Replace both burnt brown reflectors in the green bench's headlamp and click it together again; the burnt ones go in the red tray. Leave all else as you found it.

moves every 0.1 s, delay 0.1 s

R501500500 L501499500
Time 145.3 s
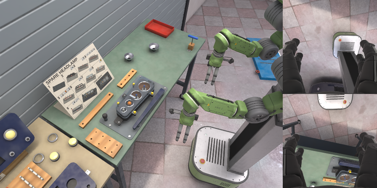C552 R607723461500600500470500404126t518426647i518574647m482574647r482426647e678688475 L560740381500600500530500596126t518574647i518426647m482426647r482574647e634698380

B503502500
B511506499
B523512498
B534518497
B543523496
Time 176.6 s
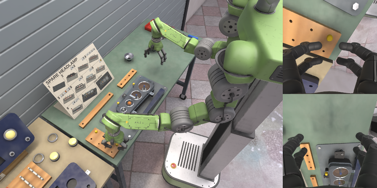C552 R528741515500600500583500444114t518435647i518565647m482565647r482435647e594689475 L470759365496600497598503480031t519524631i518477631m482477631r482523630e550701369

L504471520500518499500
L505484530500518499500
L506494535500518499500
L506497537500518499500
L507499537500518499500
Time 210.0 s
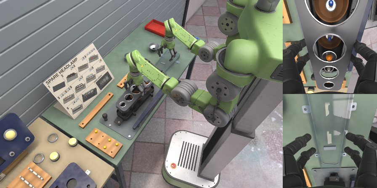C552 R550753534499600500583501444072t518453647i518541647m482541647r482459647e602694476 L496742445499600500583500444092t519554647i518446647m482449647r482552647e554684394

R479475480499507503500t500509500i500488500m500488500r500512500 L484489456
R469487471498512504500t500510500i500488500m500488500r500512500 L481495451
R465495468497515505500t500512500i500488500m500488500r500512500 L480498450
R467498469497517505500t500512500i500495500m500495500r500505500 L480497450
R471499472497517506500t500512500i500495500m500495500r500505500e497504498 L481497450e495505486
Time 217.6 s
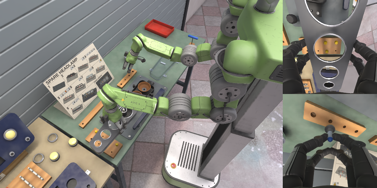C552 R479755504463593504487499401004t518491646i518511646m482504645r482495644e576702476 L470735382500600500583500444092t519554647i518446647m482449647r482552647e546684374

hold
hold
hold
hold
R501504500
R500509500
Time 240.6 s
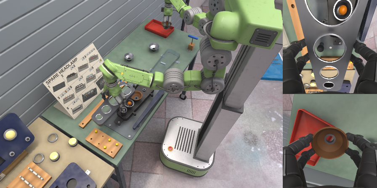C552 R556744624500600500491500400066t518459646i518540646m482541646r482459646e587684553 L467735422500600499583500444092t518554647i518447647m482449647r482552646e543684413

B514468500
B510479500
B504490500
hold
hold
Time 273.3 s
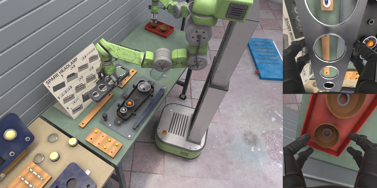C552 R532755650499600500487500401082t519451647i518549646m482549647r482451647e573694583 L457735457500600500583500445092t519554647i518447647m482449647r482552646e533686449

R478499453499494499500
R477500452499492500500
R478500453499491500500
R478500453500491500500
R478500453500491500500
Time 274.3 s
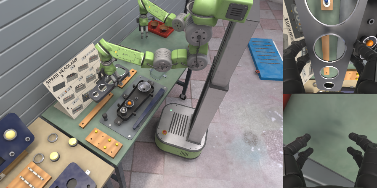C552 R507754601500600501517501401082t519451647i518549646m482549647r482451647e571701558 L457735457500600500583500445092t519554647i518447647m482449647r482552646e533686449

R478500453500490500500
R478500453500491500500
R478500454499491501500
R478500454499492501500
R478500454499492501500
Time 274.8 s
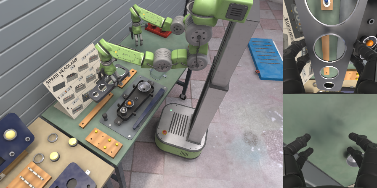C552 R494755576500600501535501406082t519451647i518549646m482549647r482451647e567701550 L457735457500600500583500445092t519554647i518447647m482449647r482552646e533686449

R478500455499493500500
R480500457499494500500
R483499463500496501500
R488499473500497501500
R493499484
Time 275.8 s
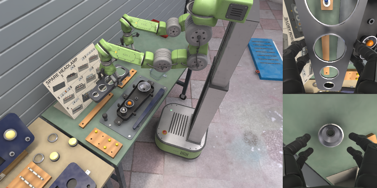C552 R480755548500600501546501411082t519451647i518549646m482549647r482451647e558699542 L457735457500600500583500445092t519554647i518447647m482449647r482552646e533686449

hold
R501500501
hold
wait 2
R503505500
R505510499
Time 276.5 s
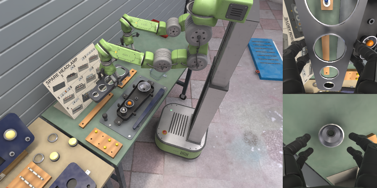C552 R480756548500600500546501411082t519451647i518549646m482549647r482451647e558700542 L457735457500600500583500445092t519554647i518447647m482449647r482552646e533686449

R504515499
R502516499
R501515500
R502513500
R502507500
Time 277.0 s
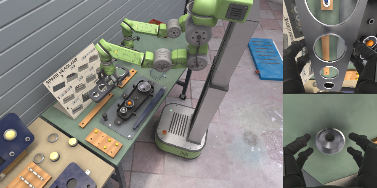C552 R481764548500600500546500411082t519451647i518549646m482549647r482451647e559702542 L457735457500600500583500445092t519554647i518447647m482449647r482552646e533686449

hold
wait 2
Rt500506500i500495500m500495500r500505500
hold
Ri500495500r500505500
Ri500495500m500495500r500505500
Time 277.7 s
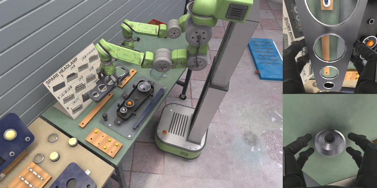C552 R481765548500600500546501411075t519455647i518546646m482546647r482454647e559703542 L457735457500600500583500445092t519554647i518447647m482449647r482552646e533686449

Rt500502500i500495500m500495500r500505500
Rt500504500i500495500m500495500r500505500
Rt500505500i500495500m500495500r500505500
Rt500505500i500495500m500495500r500505500
Rt500505500i500495500m500495500r500505500
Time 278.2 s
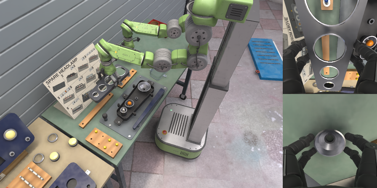C552 R481765548500600500546501411063t518460647i518539646m482540647r482460647e559703542 L457735457500600500583500445092t519554647i518447647m482449647r482552646e533686449

Rt500501500i500499500m500500499r500499500
Rt500506499i500490499m500490499r500510499
Rt500513497i500480496m500480496r500520496 Lt499468497
Rt500519496i500473493m500473494r500528493
hold
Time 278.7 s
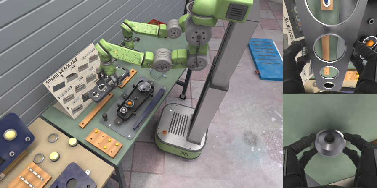C552 R481765548500600500546501411056t519463646i518536646m482536646r482463646e559703542 L457735457500600500583500445092t519554647i518447647m482449647r482552646e533686449

R501496501i500475494
R501490501
R501481500r500525494
R501472500
R501466500
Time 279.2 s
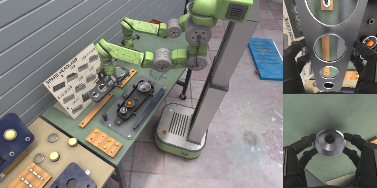C552 R481759548500600500546501411055t519464646i518535646m482536646r482464646e559702542 L457735457500600500583500445092t519554647i518447647m482449647r482552646e533686449

R501464500
R501469500
R501478500
R501487501
R501494501e498492501 Le499501500
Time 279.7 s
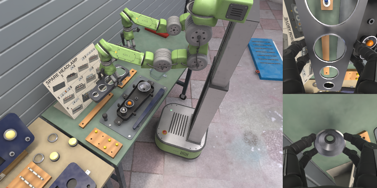C552 R481744548499600500546501411055t519464646i518535646m482536646r482464646e558697542 L457735457500600500583500445092t519554647i518447647m482449647r482552646e533686449

hold
hold
hold
B499502500
B495509500
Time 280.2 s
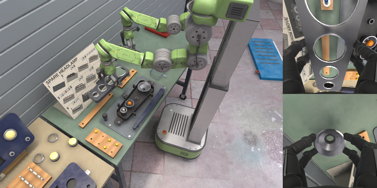C552 R481743548500600500546501411055t519464646i518535646m482536646r482464646e558695542 L457735457500600500583500445092t519554647i518447647m482449647r482552646e533686449

B489519500
R502498496500500500500 B483530499
B478539499
B474547500
B471552500
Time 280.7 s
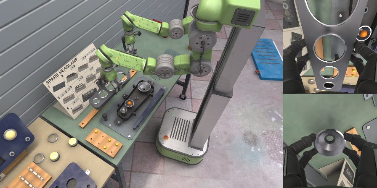C552 R485744533500600500546500411055t519464646i518535646m482536646r482464646e560695529 L460735442500600499583500444092t519554647i518447647m482449647r482552646e536686436

B469555499
B468557499
B468557499
B469555499
B472551499
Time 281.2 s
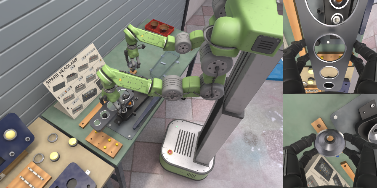C552 R491743498500600500546500411055t519464646i518535646m482536646r482464646e566695496 L466735407500600500583500444092t519554647i518447647m482449647r482552646e541686403

B475546500
B478539500
B483530500
R501500504 B489520500
B495509500
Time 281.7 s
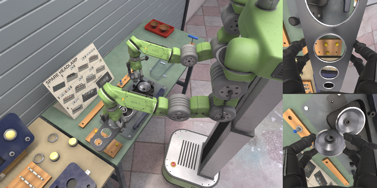C552 R495743474500600501546501411055t519464646i518535646m482536646r482464646e571695470 L470735383500600500583500444092t519554647i518447647m482449647r482552646e546686377

hold
hold
hold
hold
hold
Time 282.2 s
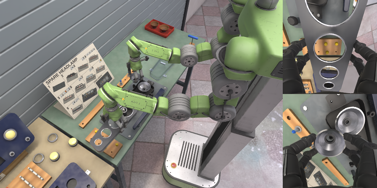C552 R495744474500600500546500411055t519464646i518535646m482536646r482464646e571695467 L470735383500600499583500444092t519554647i518447647m482449647r482552646e546686374

R503499492500498500500
R503500487500495500500
R502501483500491500500
R502501480500488500500
R503501478500486500500 L501499502
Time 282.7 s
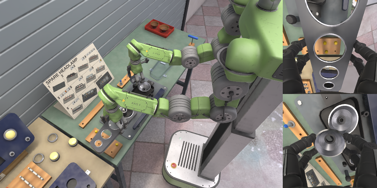C552 R496744466500600500556500417055t519464646i518535646m482536646r482464646e572695465 L470735382500600500583500444092t519554647i518447647m482449647r482552646e546686374

R503501476499484500500
R503500476499484500500
R504500477500484500500
R504500477500485500500
R503501477499486500500
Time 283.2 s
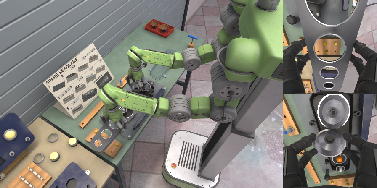C552 R497745455500600500576500435055t519464646i518535646m482536646r482464646e573695461 L470735382500600500583500444092t519554647i518447647m482449647r482552646e546686374

R502501481499490500500
R502500486499493500500
R502499492
hold
hold
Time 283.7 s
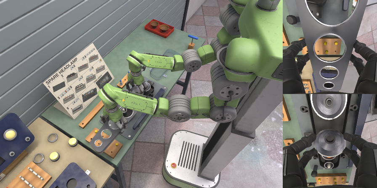C552 R497745447501600499585499447055t519464646i518535646m482536646r482464646e573695458 L470735382500600500583500444092t519554647i518447647m482449647r482552646e546686374

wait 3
R501499502
hold
hold
R501499500501500501500
hold
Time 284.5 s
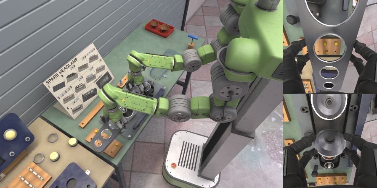C552 R497745447501600499584499446055t519464646i518535646m482536646r482464646e573695458 L470735382500600500583500444092t519554647i518447647m482449647r482552646e546686374

R501500500
R501506501501500500500
R500512501
R500517501501500501500
R501520501501500501500
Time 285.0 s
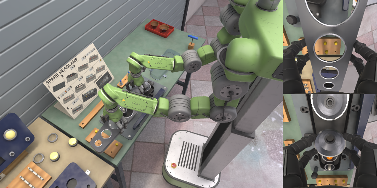C552 R497748447500600501584500446055t519464646i518535646m482536646r482464646e573696458 L470735382500600500583500444092t519554647i518447647m482449647r482552646e546686374

R502518500
R501513500
R501510500
R501508501
R501505501i501475493m501475494r501525494
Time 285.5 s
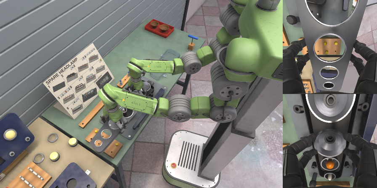C552 R497756447500600502584501446055t519464646i518535646m482536646r482464646e573699458 L470735382500600500583500444092t519554647i518447647m482449647r482552646e546686374

Ri501475493m501476494r501525494
Ri501475494m501476494r501525494
Ri501475494m501476494r501525494
Rt499513497i501481496m501482496r501519496
Rt500504499i500493499m500494499r500507499
Rt500499500i500501500m500501500r500499500
Rt500499500i500501500m500501500r500499500
Rt500498500i500501500m500501500r500498500
Rt500498500i500502500m500502500r500498500
Rt500495500i500505500m500505500r500495500
Rt500494500i500507500m500507500r500494500
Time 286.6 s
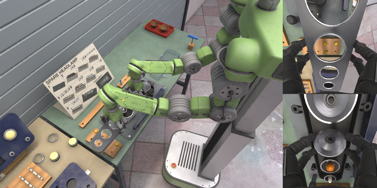C552 R496758447499600502584502446061t519461646i518538646m482539646r482461646e573699458 L470735382500600500583500444092t519554647i518447647m482449647r482552646e546686374

Rm500505500
Rr500498500
R502498500
R502492500 Li499548492m499545491r499457492
R501485500
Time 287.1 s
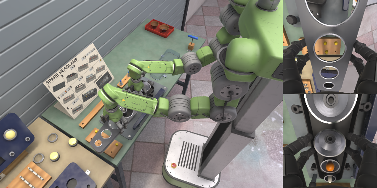C552 R497758447499600502584502446073t519455646i518545646m482544646r482456646e574699458 L470735382500600500583500444092t519554647i518447647m482449647r482552646e546686374

R501481500
R501482501
R502489500
hold
R501499501
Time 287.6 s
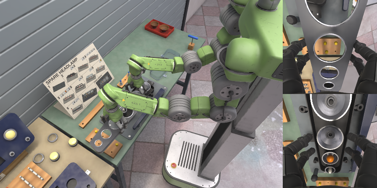C552 R497750447499600502584502446073t519455646i518545646m482544646r482456646e573697458 L470735382500600500583500444092t519554647i518447647m482449647r482552646e546686374

hold
Rt499503500i500496500m500497500r500503500
R498500505500502501500t499509500i500491500m500491500r500509500
R493499510499506502500t500512500i500488500m500488500r500512500
R489499516498510504500t500512500i500488500m500488500r500512500
